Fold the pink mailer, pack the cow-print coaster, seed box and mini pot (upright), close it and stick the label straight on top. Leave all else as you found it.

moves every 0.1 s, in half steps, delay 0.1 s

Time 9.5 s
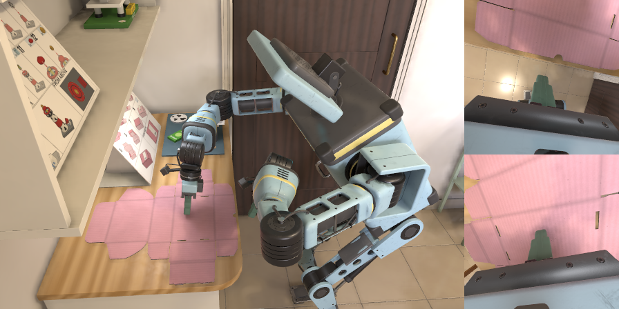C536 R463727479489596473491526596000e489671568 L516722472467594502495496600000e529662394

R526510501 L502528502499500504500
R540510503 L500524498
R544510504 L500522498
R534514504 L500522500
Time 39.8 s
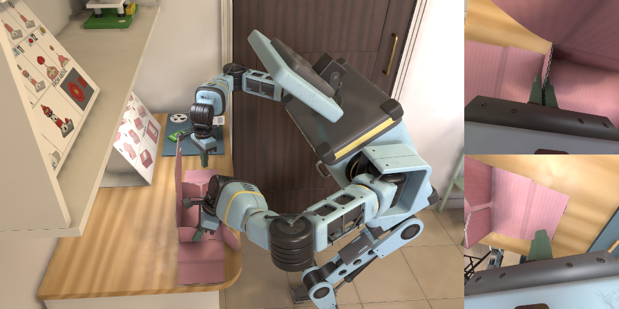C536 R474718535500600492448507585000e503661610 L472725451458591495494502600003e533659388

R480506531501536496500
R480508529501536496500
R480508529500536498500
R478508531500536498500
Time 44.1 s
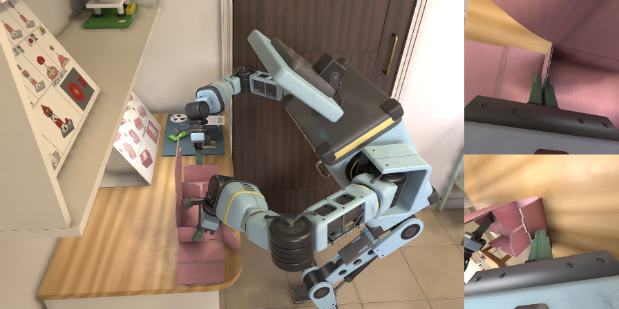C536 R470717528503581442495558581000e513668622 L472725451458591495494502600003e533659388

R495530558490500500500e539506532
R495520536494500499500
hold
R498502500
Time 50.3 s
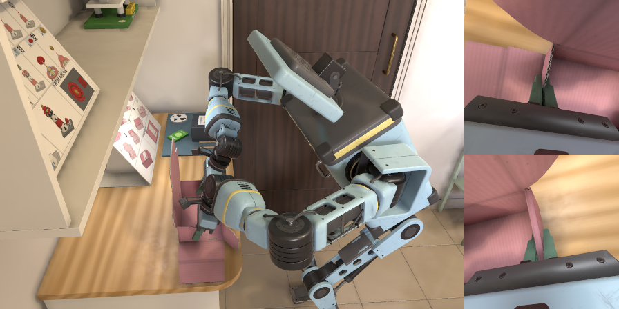C536 R471724503450587496493500600008e490654579 L472724451462592496494502600002e533659389

R496520499
R496530499
R496540501e498516491
R498550502
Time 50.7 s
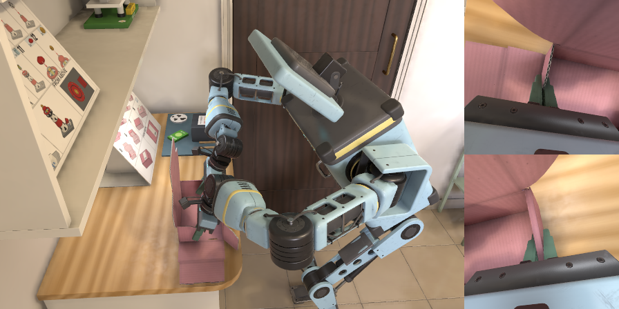C536 R471724503450587496493500600008e490655579 L472724451462592496494502600002e533659389

R498556502500502498508
R498552502
hold
R496538501500502500508
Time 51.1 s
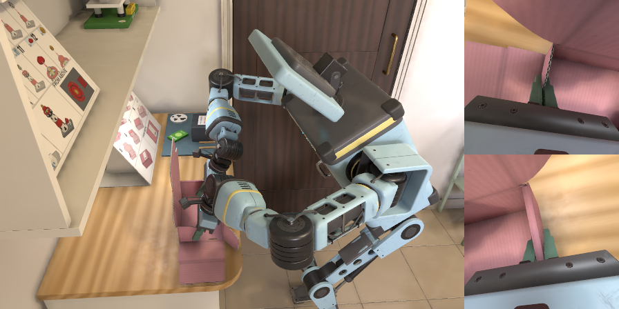C536 R471726503449586496493501600010e490655578 L472724451462592496494502600002e533659389

hold
R494536501
hold
hold
R494532501 L496492511500500500534
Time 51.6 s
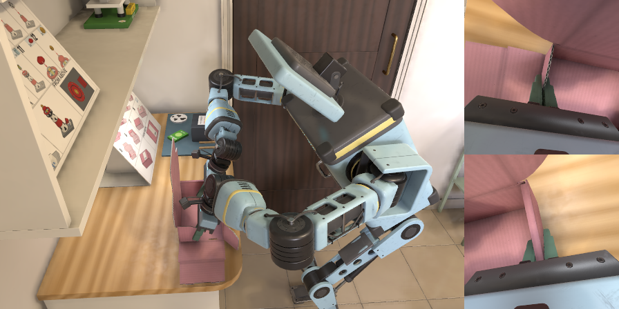C536 R471727503452588496493501600010e490656578 L472724451462592496494502600002e533659389

R494528501 L492480523507500505500
R494526501 L487472540511504508500
R494522501 L484478544509504508500
R494520501 L475488546504502509500
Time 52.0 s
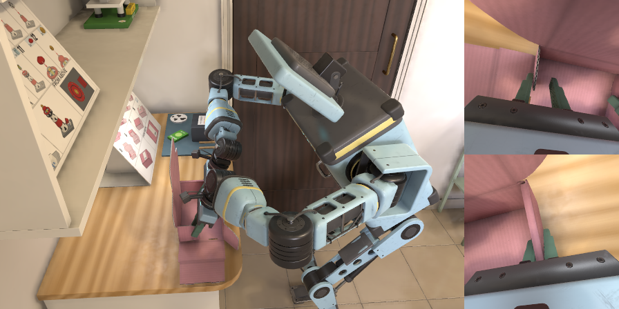C536 R471727503452588496493501600010e490656578 L471720457458591502494495600036e532658389

R494516501 L465498545502502509500
R494512501 L457500535501500506500
R494510501 L455502524499500504500
R494510499 L469502513
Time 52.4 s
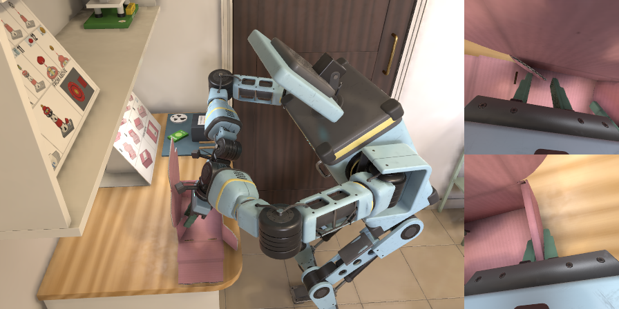C536 R471727503452588497494500600010e490656578 L463719465453588503495494600036e528659396

hold
hold
hold
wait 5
L503500496
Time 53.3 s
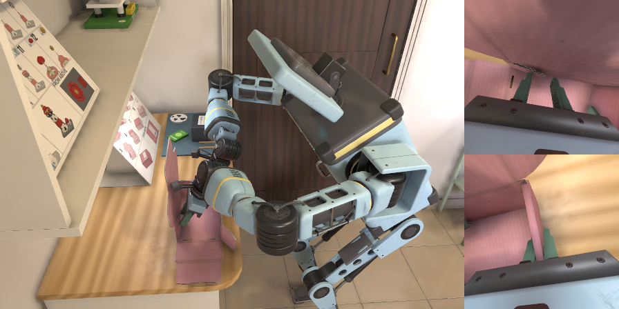C536 R471727503452587497494500600009e490656578 L461719466453588503495494600036e526659399

L523496488503500496500
L543492477506502491500
L543494463507502483500
L535496452507502473500
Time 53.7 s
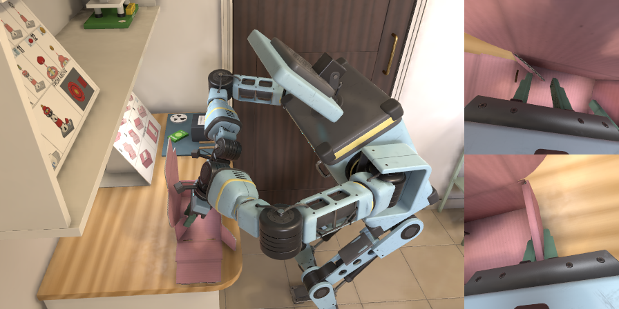C536 R471727503452587497494500600009e490656578 L466718464456590505496492600036e529659395

L535490452510504467500
L547478456512504468492
L567460466513502472500e538480456
L583450479513502476500e545474453
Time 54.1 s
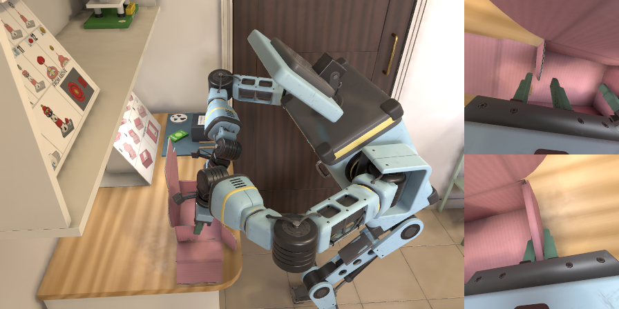C536 R471727503451587497494500600009e490656578 L475715453476596513496486599033e536657385

L593452491514502480505
L598468500513500484472
L595502501510500488500
L581534501508500491500
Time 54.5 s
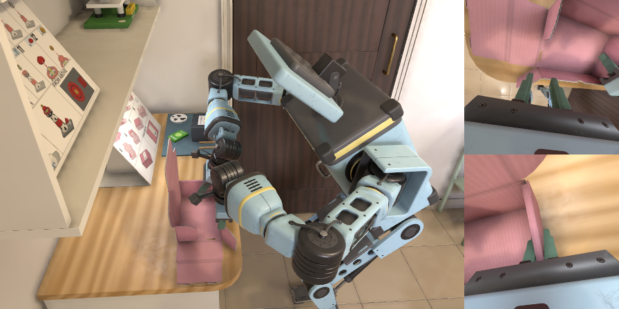C536 R471727503451587497494500600009e490656578 L492706450490597522494478597033e546654376

L543562498505500493500e524528480
L507576493505500495500e510532492
L482552474505500497500
L471516458504500499500
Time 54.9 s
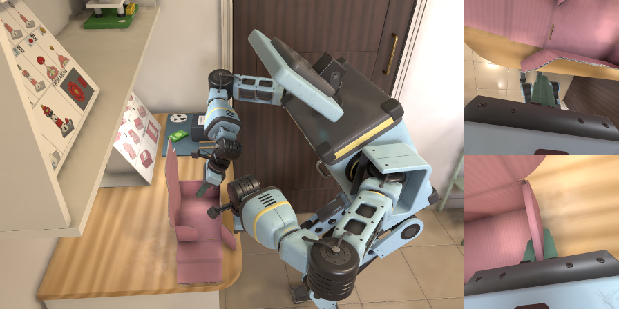C536 R471727503451587497494500600009e490656578 L506717450495596528493472596000e552660371

L459498458504500499500
L450498471503500496500
L443498488499500496500
L442496504497500495500
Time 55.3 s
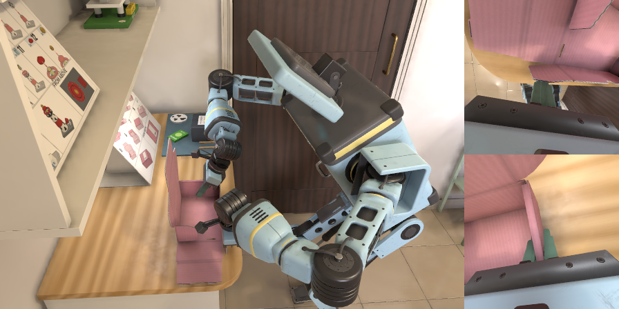C536 R471727503451587497494500600009e490656578 L498719442497595531492469595000e553662370

L447496521495500493500
L455498534491500494500e442486550
L467498547487500494500
L480498553485500493500
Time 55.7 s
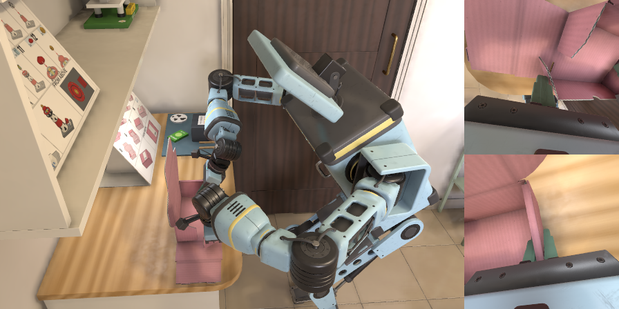C536 R471727503451587497495500600009e490656578 L487718446502596526491474596000e542661379

L498502557487502494500
L514502555491502494500
L534504547493500495500
L542504536
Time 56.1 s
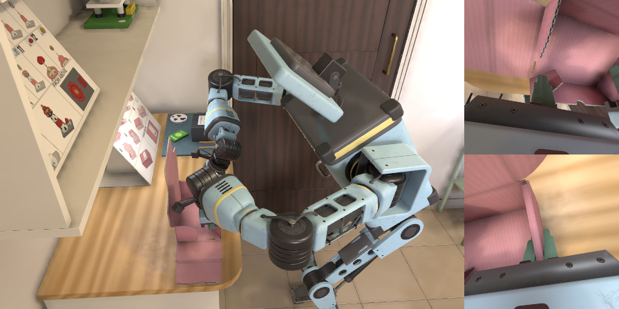C536 R470727503451587497494500600009e490656578 L486718457508598517491484598000e532658390

L529504520498500498500
hold
L506502503
hold
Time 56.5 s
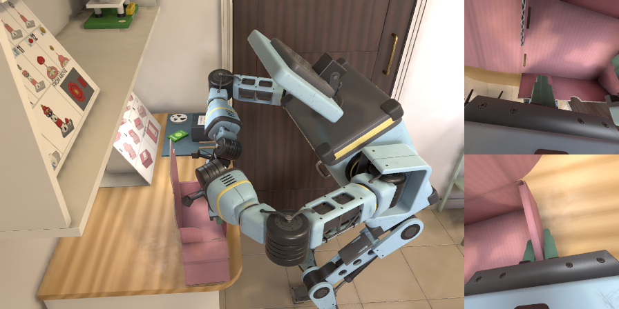C536 R471726502452587495491501600010e490656579 L491718462509599514491486599000e531658391

hold
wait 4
L498502500
L478502486500500500500
L459502470500500502500e500496500
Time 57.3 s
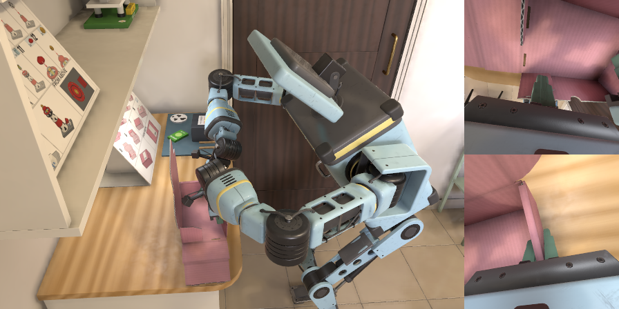C536 R471726502452587495492501600010e490656579 L491718462509599514491486599000e531658391

L459504456501500504500
L469502446501500506500
L484500434499500506500
L494498424497500508500
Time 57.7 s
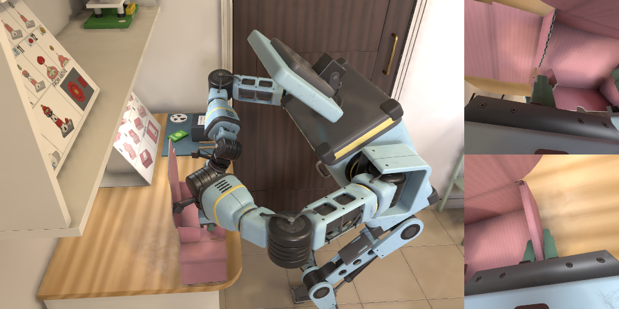C536 R471727503452587496493501600010e490656578 L484719455506599515491486599000e533658389

L490498409497500508500
L484500397495500505500
L483506391493500503500e537498464
L487510394494500501500e534496470
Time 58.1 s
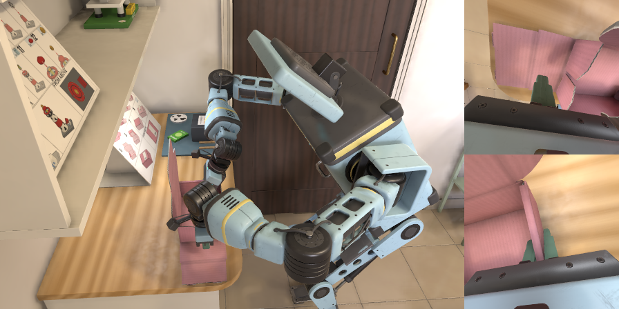C536 R471726503452587496493501600010e490656578 L481718434501599512492488599000e541658379

L487510394494500501500e529500475
L488510400494500501500e524502480
L493508438496500501500
hold
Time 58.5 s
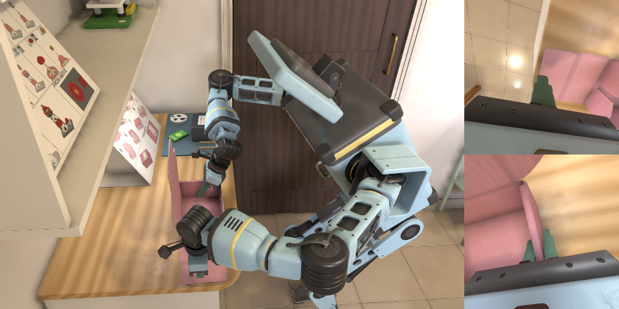C536 R471726503451587496494501600010e490656578 L479720413500600508492492599000e548658373

hold
L498500502
hold
hold
L496502501
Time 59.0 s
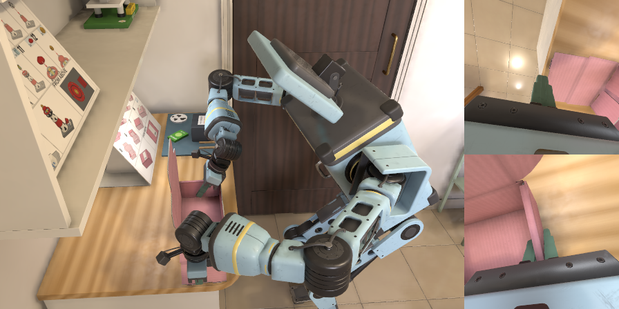C536 R471726503451587496494501600010e490656578 L478720408499600507492493599000e549658373

hold
hold
hold
L505524505496498499500
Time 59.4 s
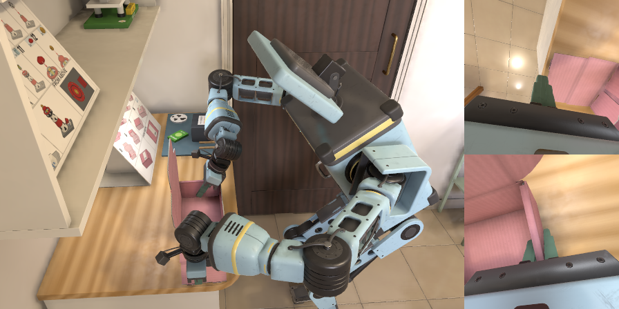C536 R471726503451587496494501600010e490656578 L478720408499600507492493599000e549658373

L513546508494496499500
L509544506496498499500
L502530502
L499516504
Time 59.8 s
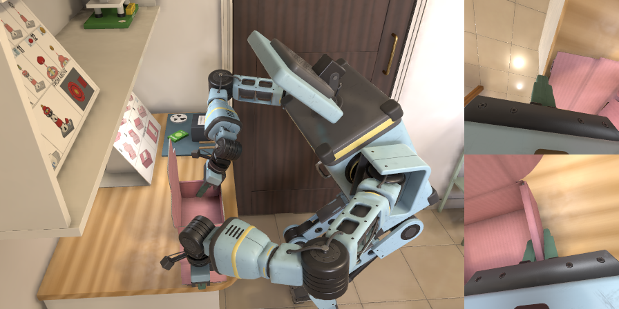C536 R471726503451587496494501600010e490656578 L480728409500600504490496599000e548661373

L499504508
L498502512
L498502512
L497494508504500501500
